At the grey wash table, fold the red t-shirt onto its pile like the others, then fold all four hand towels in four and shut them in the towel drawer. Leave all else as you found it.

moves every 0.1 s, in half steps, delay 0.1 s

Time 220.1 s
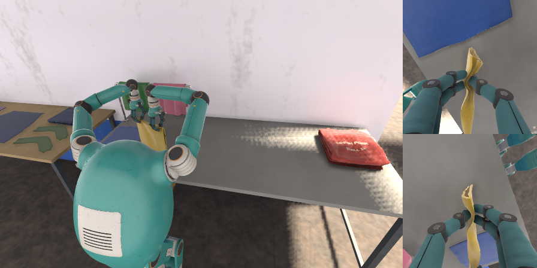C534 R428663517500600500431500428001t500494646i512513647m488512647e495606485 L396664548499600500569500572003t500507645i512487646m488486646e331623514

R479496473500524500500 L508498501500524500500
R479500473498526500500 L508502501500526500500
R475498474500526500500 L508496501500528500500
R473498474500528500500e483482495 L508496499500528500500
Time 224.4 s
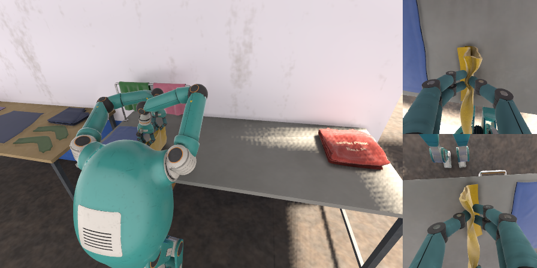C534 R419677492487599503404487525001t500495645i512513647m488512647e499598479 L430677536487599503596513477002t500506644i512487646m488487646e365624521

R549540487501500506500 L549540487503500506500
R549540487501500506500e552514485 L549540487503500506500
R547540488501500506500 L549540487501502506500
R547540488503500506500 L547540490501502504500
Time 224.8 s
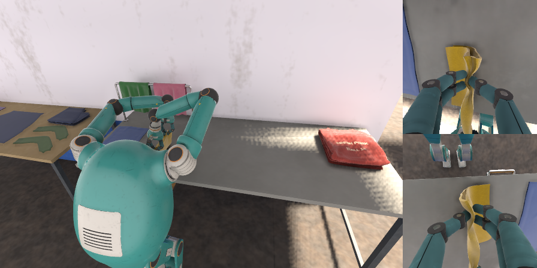C534 R431687489482598504405481524000t500495645i512513647m488512647e510602476 L442687533482598504595518476002t500505644i512487646m488487646e378628520

R549542487503500504500 L547540490501500504500t500490495
R549540487501500504500 L549540487503500506500
R547540488501500506500 L549542487503500506500
R549542487 L549542487501500504500
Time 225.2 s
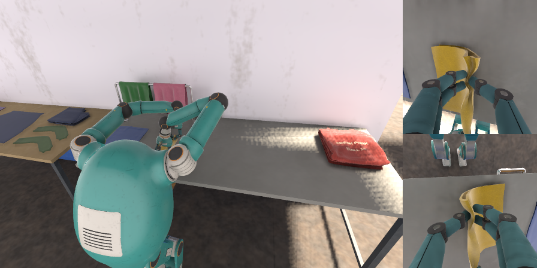C534 R440695487479598506406478524000t500495645i512513647m488512647e522608472 L451695530479598505595522477002t500505644i512487646m488487646e391633517

R549542487501500504500 L547542490501500504500
R549542487501498504500e546528472 L547542490503500504500
R549542487501500504500e540526471 L547542488503500504500
R545540488501500504500e538524471 L545540488
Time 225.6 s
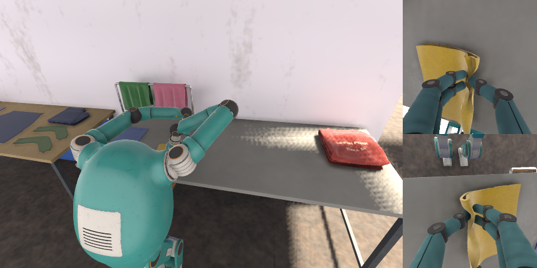C534 R451704484475597506406475523000t500495645i512513647m488512647e532614466 L462704528475597506594525477002t500505644i512486646m488486646e404639510

R539538489e532524476 L539538489500502502500
R529526493502500502500 L532524494
R519518495 L519516495502500502500
R512510498 L511510496
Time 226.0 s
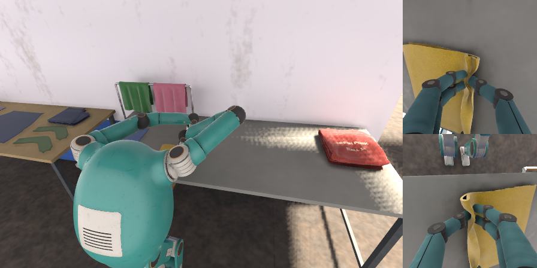C534 R458712482473596507407472523000t500495645i512513647m488512647e537619461 L470711526474596506594527477002t500505644i512486646m488486646e413644504

R506506499 L506506499
hold
hold
hold
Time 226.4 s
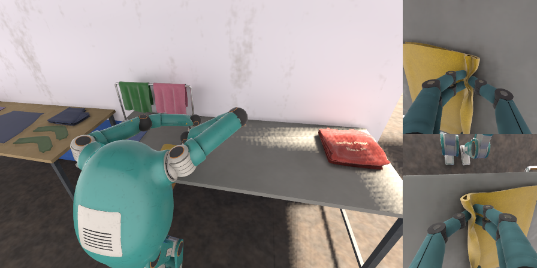C534 R460713482473596507407472523000t500495645i512513647m488512647e538619461 L471712526474596507593527477002t500505644i512486646m488486646e414644503

B500498500
B500492500
B499484499
B499477499
B500472499
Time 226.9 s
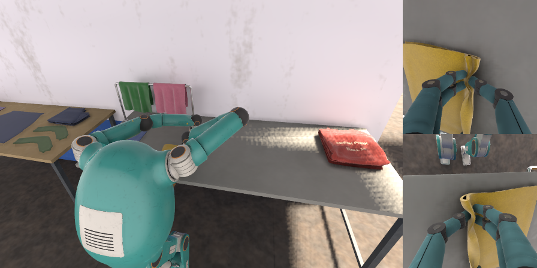C534 R464713481474596507407473524000t500495645i512513647m488512647e544619459 L475712524474596507594527477002t500505644i512486646m488486646e420644501

B500471499
B500473499
B499477499
B499484499
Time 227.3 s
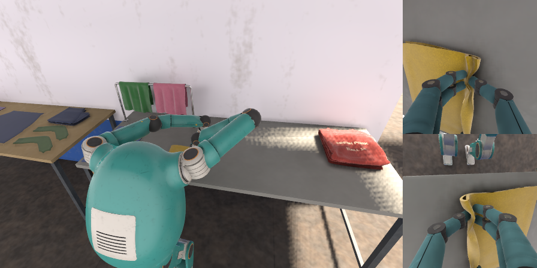C534 R478713477473596507407472524000t500495645i512513647m488512647e556619455 L489712521474596507593527477002t500505644i512486646m488486646e432644498

B500493500
hold
hold
hold
